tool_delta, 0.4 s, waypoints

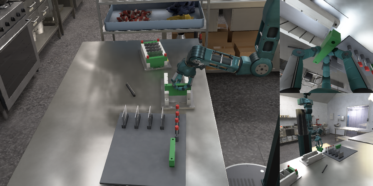R 134 829 1283, -35 93 5, -7 3 -100, 14, tips 0 -26 152, 9 5 150, -9 5 149. Base. Camera 953, -4 55 83, 100 6 0

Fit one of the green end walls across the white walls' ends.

R504500509502501499486t500522490i496487495m502488496 B500500500
